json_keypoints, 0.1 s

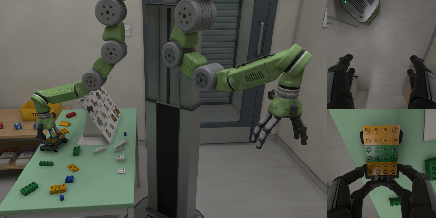R 251 -549 769, -1 -1 -100, -37 93 -1, 56, tips 18 -35 146, 18 38 146, -18 5 139, -18 -5 139. L 178 557 1080, 0 0 -100, -65 76 0, 126, tips 18 74 147, 18 -74 147, -18 -74 147, -18 74 147. Base. Camera 1001 642 1507, -78 -49 -40, -53 85 0
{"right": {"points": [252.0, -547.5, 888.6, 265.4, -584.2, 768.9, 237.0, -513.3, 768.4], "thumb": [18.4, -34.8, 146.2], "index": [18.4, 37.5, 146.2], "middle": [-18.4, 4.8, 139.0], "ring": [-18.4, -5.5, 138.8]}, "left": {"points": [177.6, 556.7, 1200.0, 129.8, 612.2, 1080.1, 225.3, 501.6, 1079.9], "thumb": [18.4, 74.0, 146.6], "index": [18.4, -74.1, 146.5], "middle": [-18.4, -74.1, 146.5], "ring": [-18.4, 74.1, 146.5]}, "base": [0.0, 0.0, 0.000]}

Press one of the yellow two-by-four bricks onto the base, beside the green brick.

{"right": {"points": [249.5, -544.6, 875.6, 260.3, -573.0, 755.5, 237.5, -516.1, 755.6], "thumb": [18.4, 3.3, 132.4], "index": [18.4, -15.8, 122.5], "middle": [-18.4, -13.3, 128.5], "ring": [-18.4, 12.4, 128.5]}, "left": {"points": [178.0, 555.6, 1200.8, 130.2, 611.4, 1081.0, 225.7, 500.8, 1080.5]}}
